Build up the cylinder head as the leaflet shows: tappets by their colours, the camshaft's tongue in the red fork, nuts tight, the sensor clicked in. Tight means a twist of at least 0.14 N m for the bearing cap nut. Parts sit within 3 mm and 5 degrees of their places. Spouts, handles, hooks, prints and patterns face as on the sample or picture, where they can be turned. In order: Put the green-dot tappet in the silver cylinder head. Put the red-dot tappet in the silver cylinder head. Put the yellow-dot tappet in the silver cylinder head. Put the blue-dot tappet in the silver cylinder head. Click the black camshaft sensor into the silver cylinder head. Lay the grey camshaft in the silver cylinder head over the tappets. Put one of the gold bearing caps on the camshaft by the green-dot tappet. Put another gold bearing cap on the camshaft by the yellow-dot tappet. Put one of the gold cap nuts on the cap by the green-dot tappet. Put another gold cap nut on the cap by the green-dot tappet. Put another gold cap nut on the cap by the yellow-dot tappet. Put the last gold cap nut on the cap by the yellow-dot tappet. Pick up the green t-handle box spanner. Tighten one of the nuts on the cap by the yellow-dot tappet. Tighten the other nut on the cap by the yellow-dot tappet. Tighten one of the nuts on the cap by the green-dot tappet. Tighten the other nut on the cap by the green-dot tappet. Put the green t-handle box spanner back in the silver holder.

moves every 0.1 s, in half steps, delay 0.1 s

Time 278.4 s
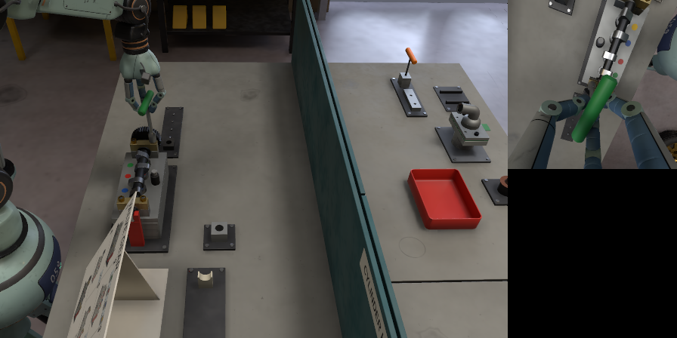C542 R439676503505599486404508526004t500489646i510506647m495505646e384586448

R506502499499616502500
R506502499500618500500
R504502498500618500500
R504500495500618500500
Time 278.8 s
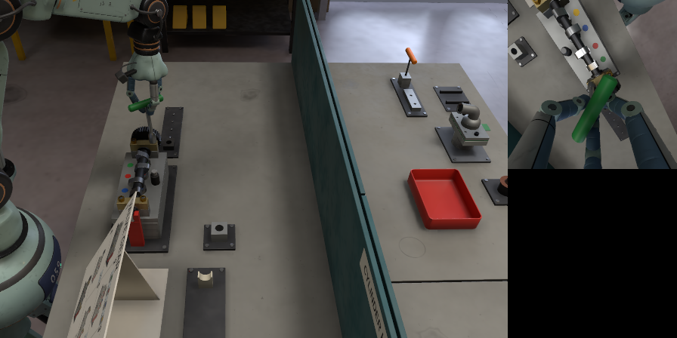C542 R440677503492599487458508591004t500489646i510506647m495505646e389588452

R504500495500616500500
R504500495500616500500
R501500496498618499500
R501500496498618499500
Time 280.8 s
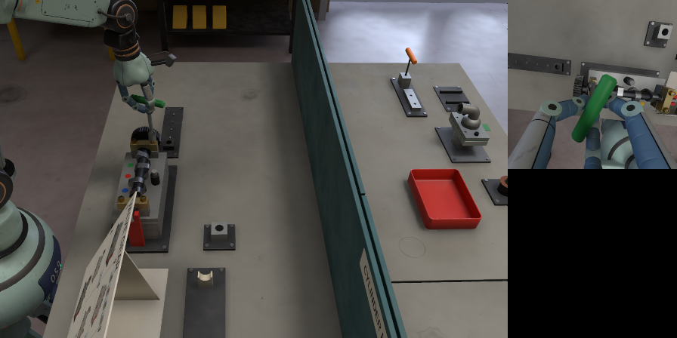C542 R439675502515599504470508405004t500489647i510506647m495505646e377584439

R504500495502386501500
R504500495502384501500t501513493m503495498
R504498498500384500500
R506498499500382500500
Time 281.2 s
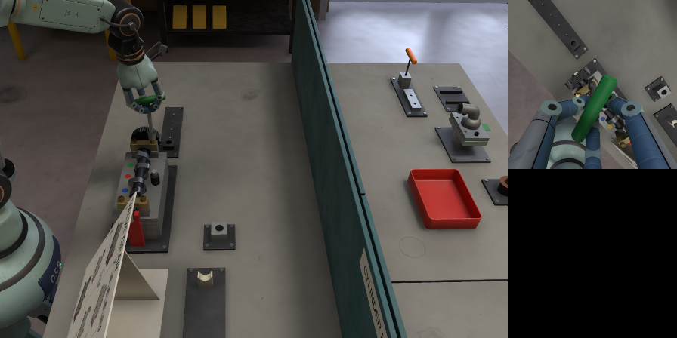C542 R440675502507599514551508414004t500489647i510506647m495504646e376583438

R507500500500382500500
R497500500500546500500
hold
hold
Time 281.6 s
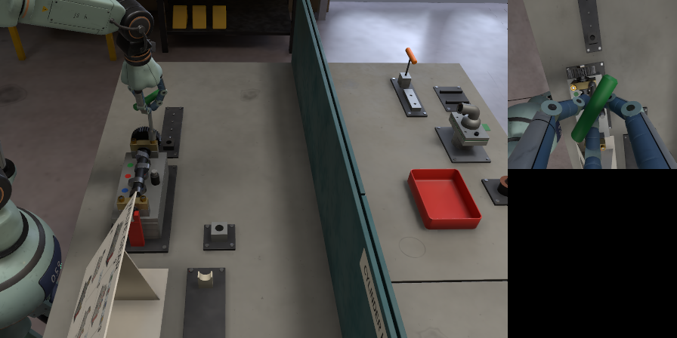C542 R440675502502599514573508432004t500489647i510506647m495504646e378584439

hold
hold
R502498501500482500500
R500496500500466500500
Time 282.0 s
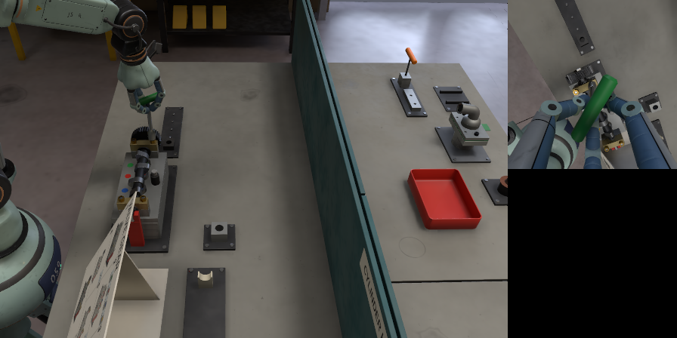C542 R440675502505599514563508423004t500489647i510506647m495504646e377583438

R501492498500470500500
R503490500500482500500
R500488500500492500500
R500488500500490500500
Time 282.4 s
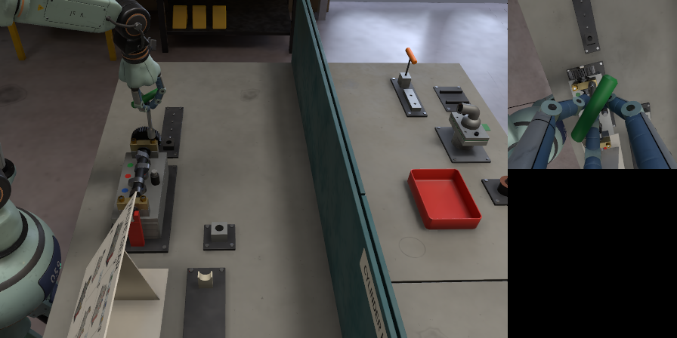C542 R440673502502599515576508436004t500489647i510506647m495504646e377584438

R503492500500454500500
R504496501500412500500
R506500502500394500500
R505500504500388500500
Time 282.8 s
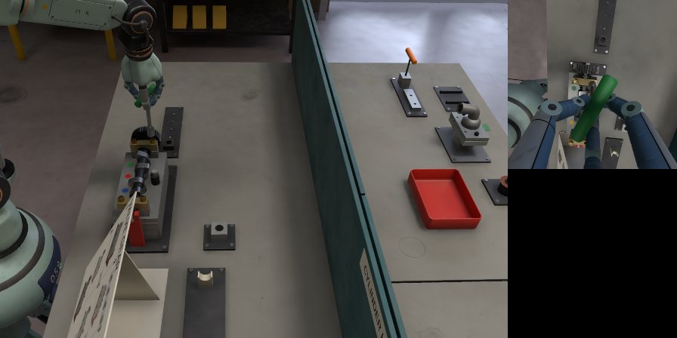C542 R440672502495599514596508475004t500489647i510506647m495504646e379584440

R502500504500388500500t501513493m504497498
R502500504500390500500
R502500504500388500500
R501500506499390502500
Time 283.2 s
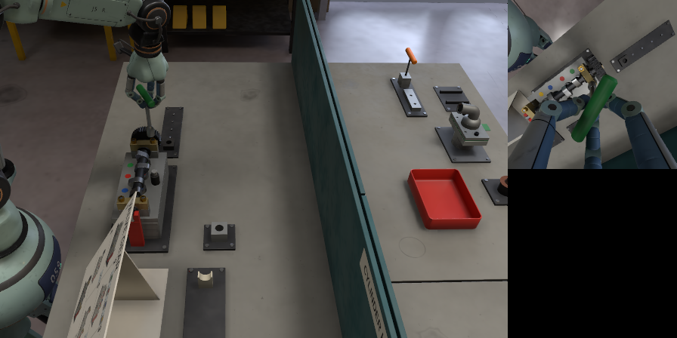C542 R441672502487599506583508555004t500489647i510506647m495504646e385586445

R498500506499388502500
R499498504500396500500
R499498502500436500500
hold
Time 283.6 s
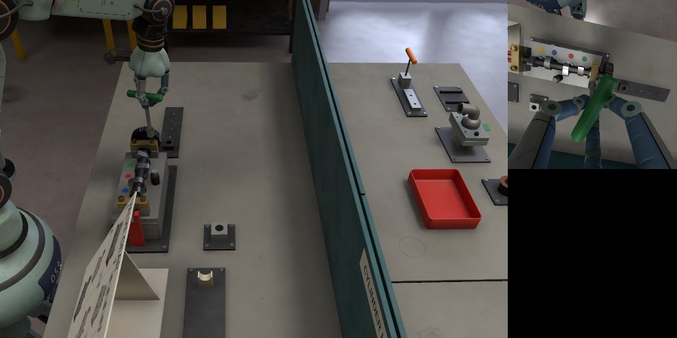C542 R441672503486599494521508597004t500489647i510506647m495504646e388587449

hold
hold
R500506500500508500500
R503514500502518501500
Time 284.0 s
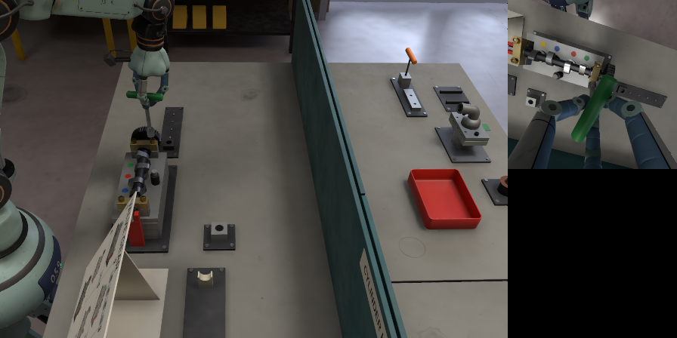C542 R441672503486599494518509598004t500489647i510506647m495504646e389588450

R506516499502522501500
R506516499500518500500
R503514500500512500500
R500510500501512498500
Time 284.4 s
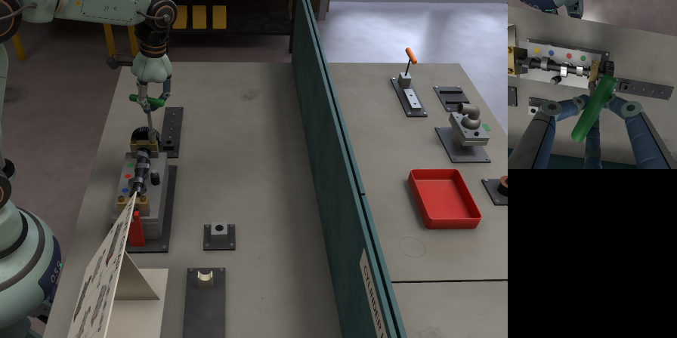C542 R441675503485599496531508595004t500489647i510506647m495504646e390588450

R500506497501548498500
R499504494500588500500
R499504494500608500500
R499502494500614500500
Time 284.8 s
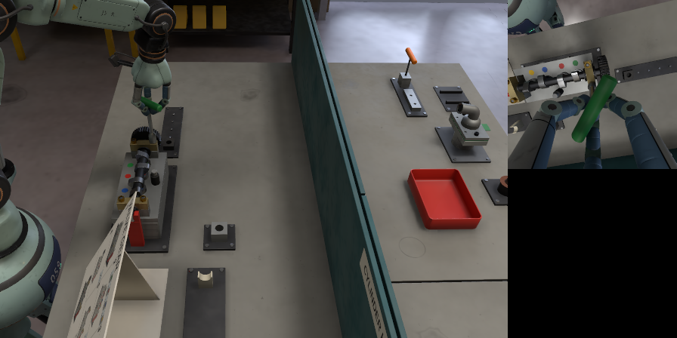C542 R441677503485599504570508571004t500489647i510506647m495505646e389587448

R498502496500614500500
R497500498501614498500
R495500496501612498500
R495500496500614500500
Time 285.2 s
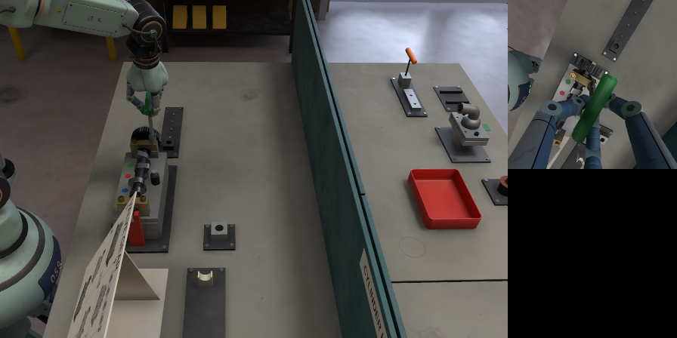C542 R441677502494599514600507494004t500489647i510506647m495505646e383585443

R496500499500614500500
R496500502500612500500
R496500502500614500500
R496500502500614500500
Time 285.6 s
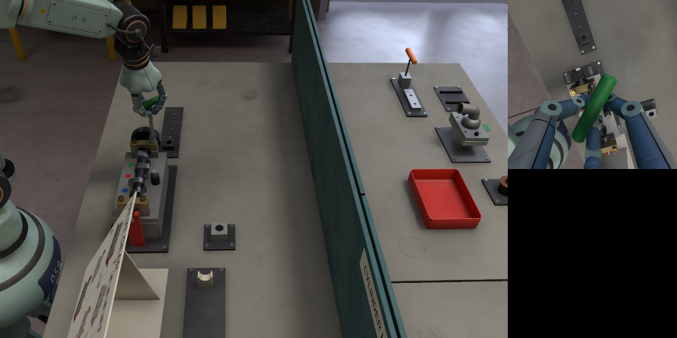C542 R441678502506599514561507421004t500489647i510506647m495505646e378584439

R495498504501614498500
R496498505501614498500
R496500505500614500500
R500500503500588500500
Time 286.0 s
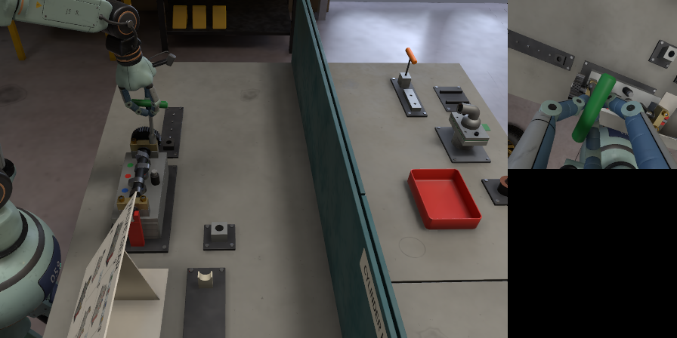C542 R440678502515599505480508402004t500489647i510506647m495505646e377584439

R502498501500540500500
R501498498502510501500t501511494i490488492m502496498
Rt501509495i492490494m501497498
R500500500500500500500t501510495i491489493m503496498
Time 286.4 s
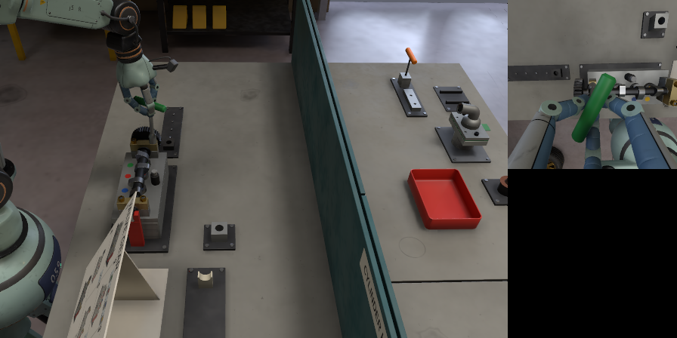C542 R440677502515599501453508412004t500488647i510506647m495504646e378584441

Rt501512494i488487491m504496497
Rt501512494i489488492m503497498
R500498500500496500500t501510495i491490493m502497499
R500498500500482500500t501510495
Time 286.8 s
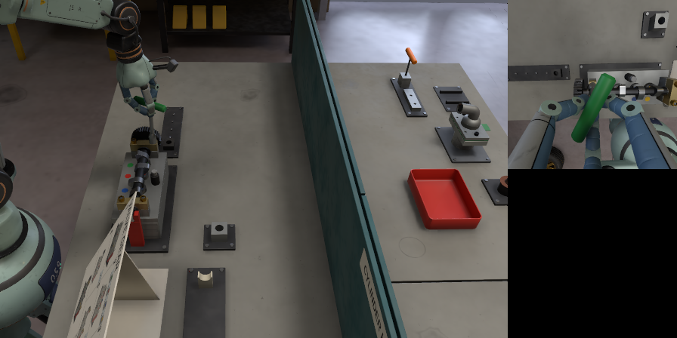C542 R440678502515599501453508412004t500488647i510506647m495504646e378584441

R500496497500470500500t501510495
R500494497500472500500t501511495i490489493
R500490500500482500500
R500486500500490500500
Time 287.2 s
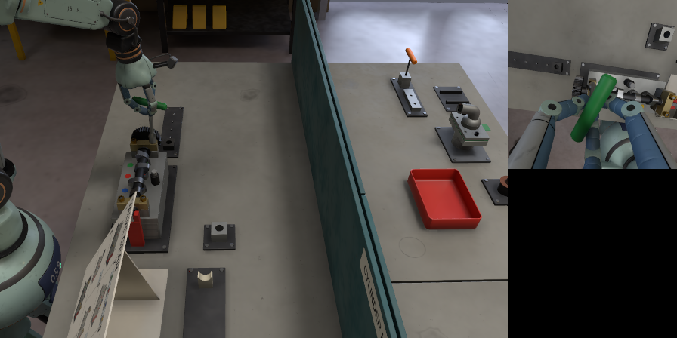C542 R440677502514599503469508405004t500488647i510506647m494504646e378584440

R500484500500490500500
R501488498500456500500
R502494497500418500500t501512493i489488491m504496497
R502498497500400500500t501513493i488487490m506496496
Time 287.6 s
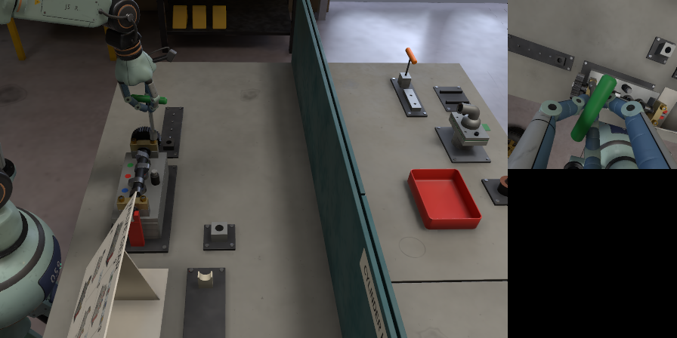C542 R440674502513599507495507400004t500488647i510506647m494504646e377583439

R504500498500398500500t501513493i487487490m506495496
R504500498500396500500t501513493i489488492
R504500498500394500500t501513493m505496497
R504500501500398500500t501513493
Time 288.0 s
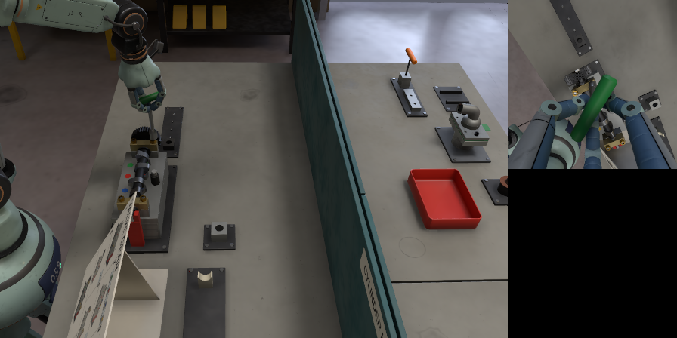C542 R441674502505599514566507425004t500488647i510506647m495504646e377583438

R504500501500398500500
R504498501500396500500t501513493
R503500502499394502500t501513492m504496497
R503500502499394502500t501513492
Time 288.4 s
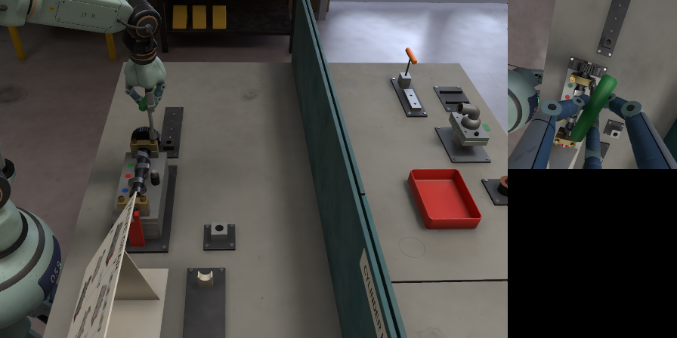C542 R441674502494599513599507493004t500488647i510506647m495504646e381584441

R502500504500394500500t501513493
R500500503502396501500
R500500503500396500500
R499500504500398500500
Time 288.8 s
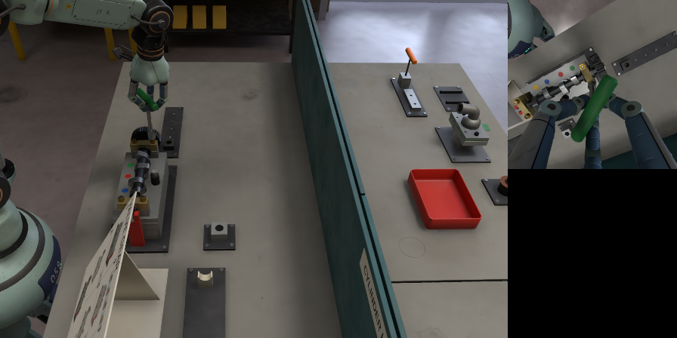C542 R441674502486599505575508565004t500488646i510506647m495504646e387586446

R499498504500402500500
R500498503500438500500
R499498502500480500500
hold
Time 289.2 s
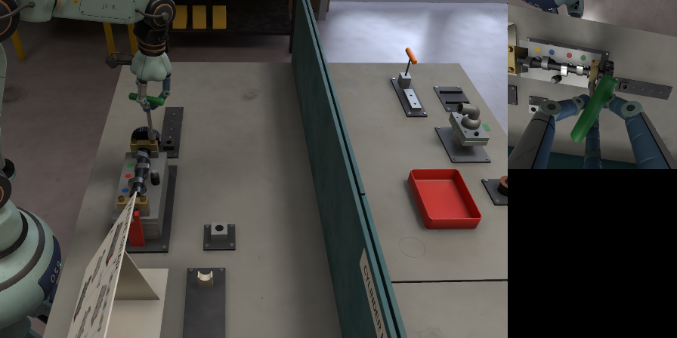C542 R441674503486599496529508596004t500488646i510506647m495504646e389588449

R500500500500500500500t501514493i489487491m504497498
hold
R501500498500502500500
R501506498500516500500
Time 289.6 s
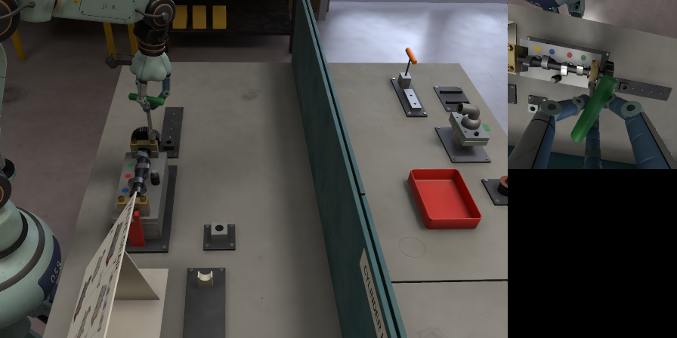C542 R441674503486599496528508596004t500488646i510506647m495504646e389588449

R504510498500528500500
R503510500500520500500
R500508500500514500500
R500508497500542500500
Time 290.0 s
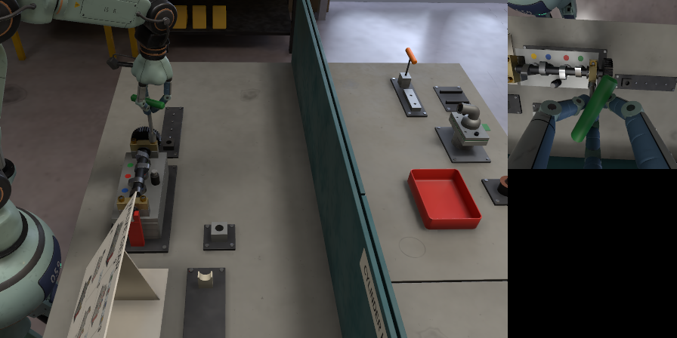C542 R442676503485599498542508591004t500488646i510506647m495504646e389588449

R501506496500580500500
R499504494500598500500
R498502496501600498500
R498500496501600498500
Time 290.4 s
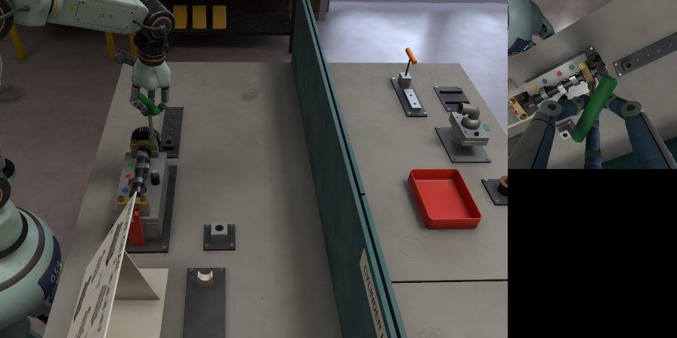C542 R442677502487599507585508552004t500488646i510506647m495504646e388587447

R498500496500602500500
R497500498500602500500
R497500498500600500500
R496500499500600500500
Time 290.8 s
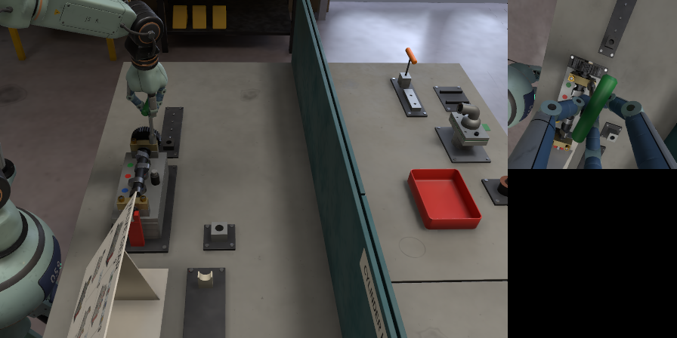C542 R441678502495599514597508479004t500488646i510506647m495504646e383585443

R496500499501600498500
R496500502501602498500t501510495i492491494m501497498
R496498502500594500500t501510495
R499490502500560500500t501511494i489490492m501494498
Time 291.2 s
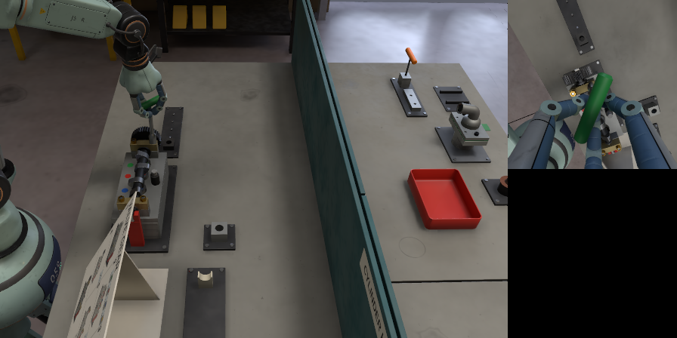C542 R441678502506599514558508419005t500488647i510505647m496506646e378584439

R502500501500484500500t501512494i488490492m500492499
Rt501513494m499490499
Rt501513494m499493499
R500500500500502500500
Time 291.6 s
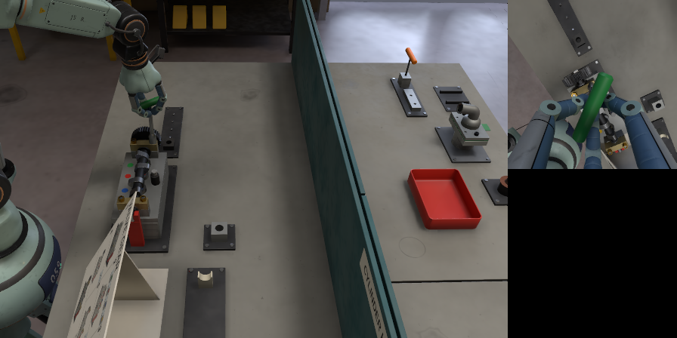C542 R441678502506599514557508418004t500487647i510505646m495504646e378584439

hold
R500502500500506500500t501517491i486489490m505493496
R500506500498524499500t501523486i478484483m514487489
R497508500498544499500t501527483i474482478m518485485
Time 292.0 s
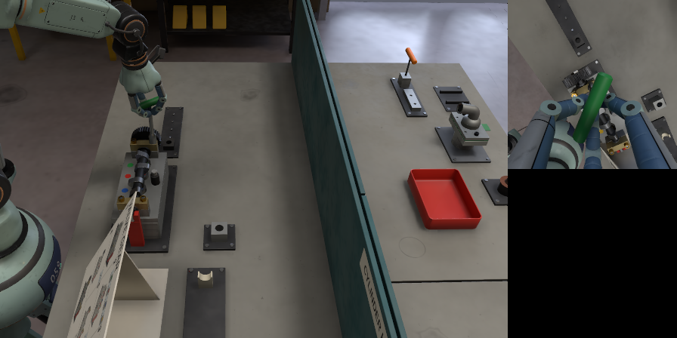C542 R441678502506599513553508416004t500487647i510505646m496504645e378584439

R497508500500554500500t501526483
R503500500500484500500t502526483m513484487
Rt502526483m511484489
Rt502526483
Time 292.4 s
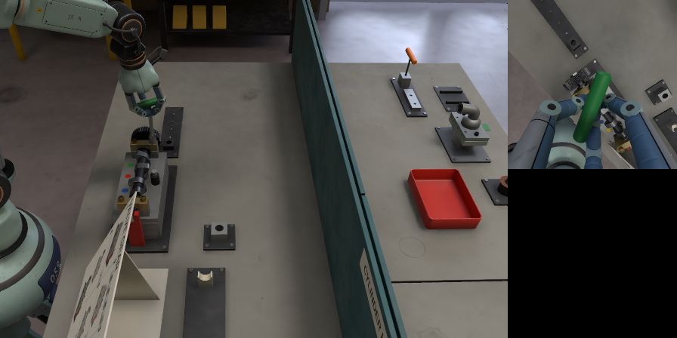C542 R440678502507599513548508413002t500488647i509505646m498504644e377584439

Rt502526483i475482479
Rt502526483i475481478
R500500500498506499500t502526483m512485489
R500500500500522500500t502526483
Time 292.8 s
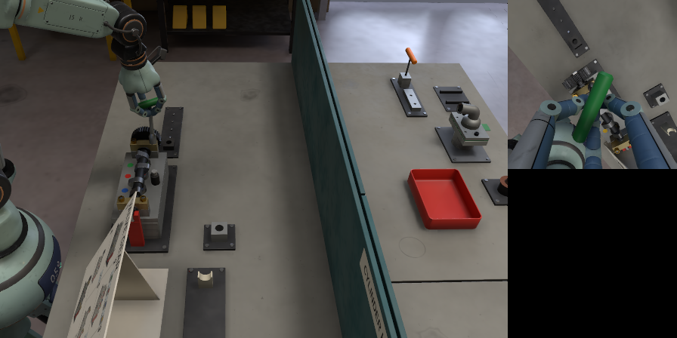C542 R440678502507599513548508413002t500488647i508505646m498504644e377584439

R499500502500534500500t502526482m512485489
R499500502500536500500t502527482
R500500500498536499500t502527482m511485489
R501500498498488499500t502527482m510484490
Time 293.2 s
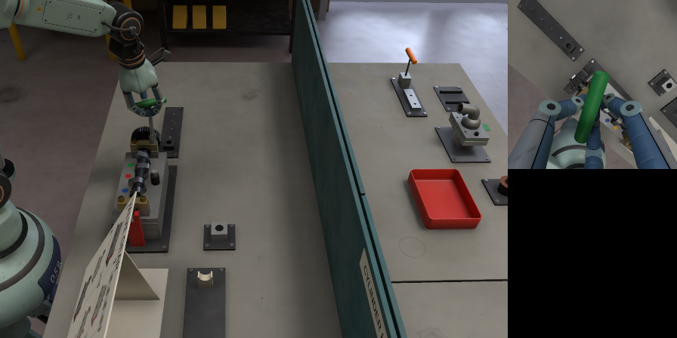C542 R440678502510599511527508404002t500487647i509505646m498504645e377584439

R502500501500474500500t502527482
Rt502527482m510485490
R500500500t502527482i478480479m510486491
Rt502527482
R500500500498494499500t502524485i483481485m505489495
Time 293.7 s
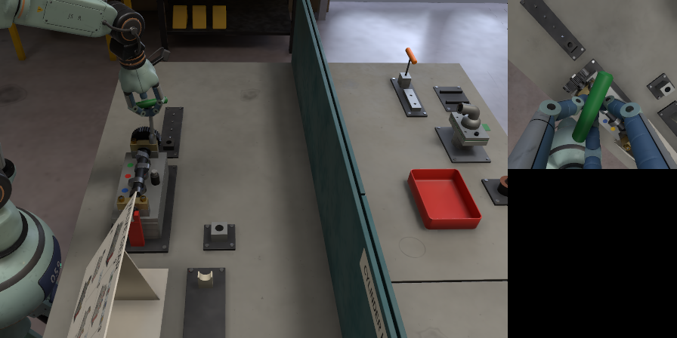C542 R440678502509599512535508407000t500488646i506506645m497502645e377584439

R503498500500476500500t502522487i486482487m503491496
R503496500500468500500t502520489i489483489m504494497
R501492498500476500500t501518489i491483490m503496497
R501486498500486500500t501517490i492483491m504499498
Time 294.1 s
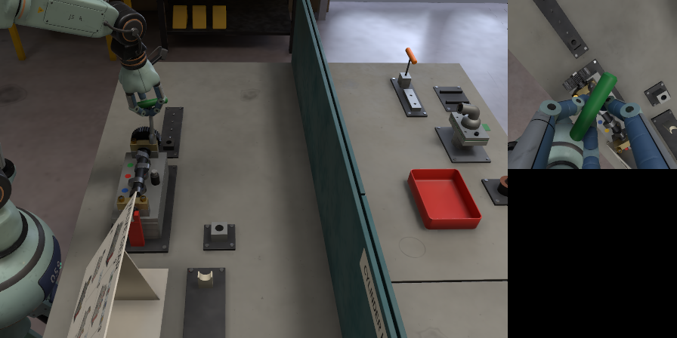C542 R441678502507599513548508413001t500488646i506507645m495499645e377584439

R502480497500494500500t501514492i494485493m503501499
R510482490499492502500t501511494i497488495m502502499
R523488480498484503500i496487495
R537494467498474503500t501513494i495486494m503501499
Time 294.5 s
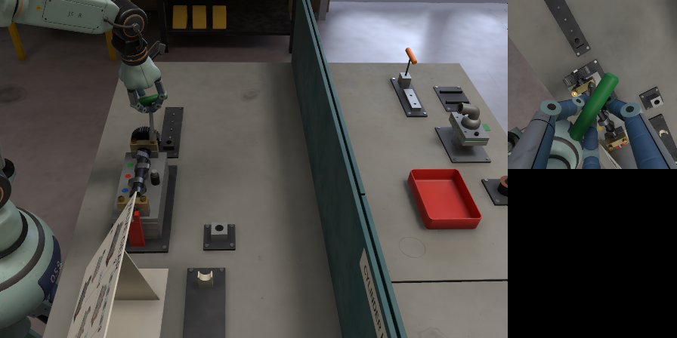C542 R441674501506599513555508417002t500488646i507507646m495500645e377583438

R547500453496466505500t501515492i493485492m504500498
R559504444496460505500t501515492m505499498
R568510436495452506500t501514492m504499498
R573514432495448506500t501514493m503499499
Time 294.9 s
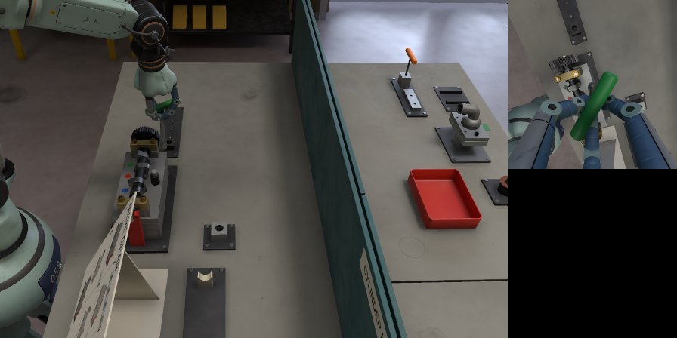C542 R451674491499599512574509433001t500489646i507507646m496502645e382585440

R575518429496446509500t501514492m503500499
R575522429496446509500
R573526432497448508500
R573532432498448509500
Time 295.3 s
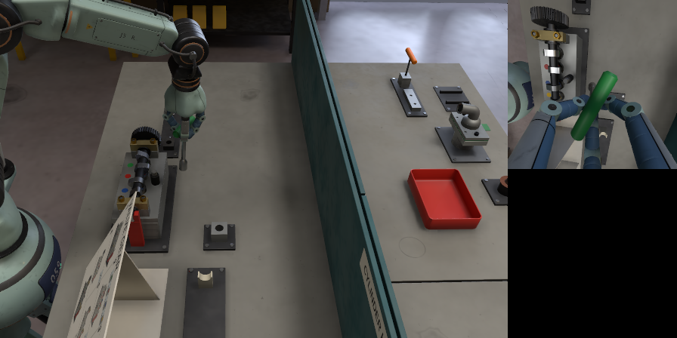C542 R467678476489599507593513466001t500489646i507507646m496502645e397590443

R572536434497450510500
R567544437497452510500
R563554442498454509500
R553556452500462507500
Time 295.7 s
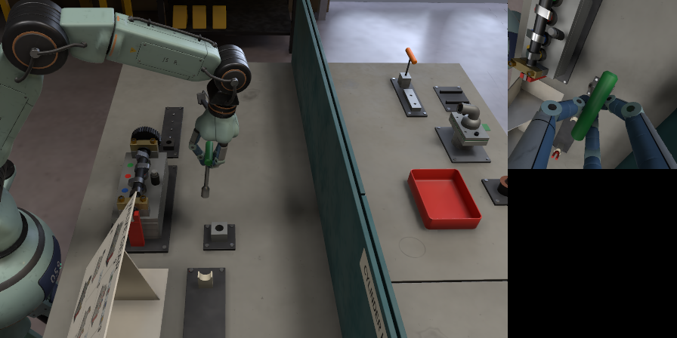C542 R483686462479598500598521503001t500489646i507507646m496502645e415600444

R536558465500474507500
R520552480499484504500
R509540492
R501524498
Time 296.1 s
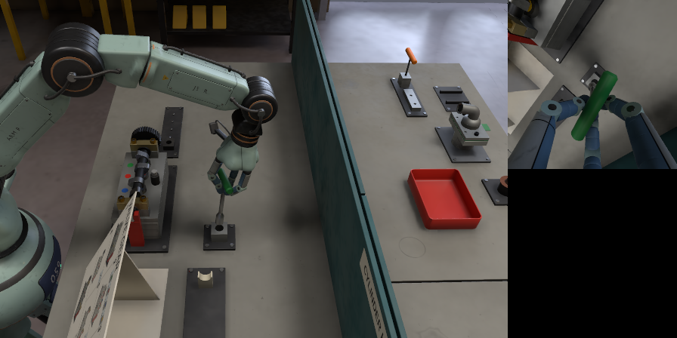C542 R491698454474597495594526523001t500489646i507507646m496502645e427609443

R499510502
hold
hold
hold
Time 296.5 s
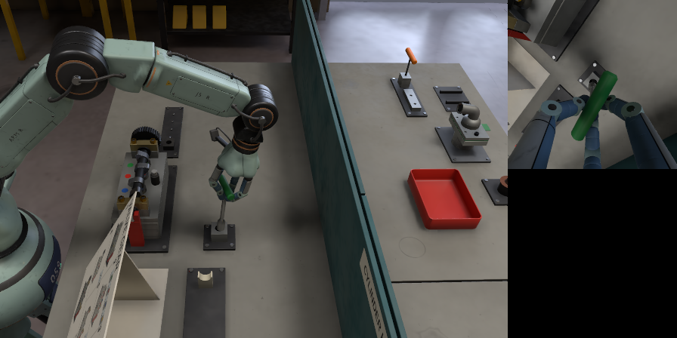C542 R492702453475597495594526524001t500489646i507507646m496502645e428610444

R500502497502500501500
R500506497506502505500t501513493m503500499
R502508497508502509500
R501506498
R502506501
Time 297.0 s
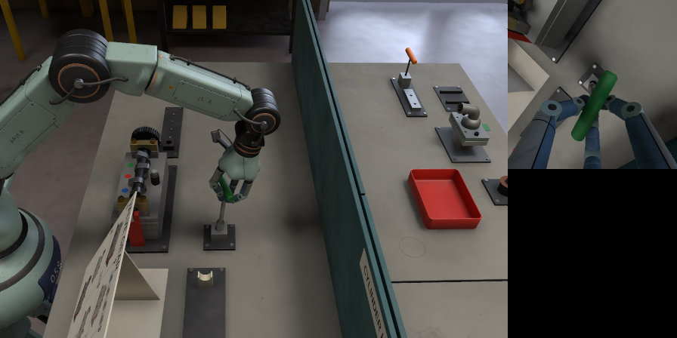C542 R492702453472596499593528524001t500489646i508507646m496502645e429612443

R502506504
R503506502
R500506497505500496500
R493506492508500493500t501512494i492487494m510494493
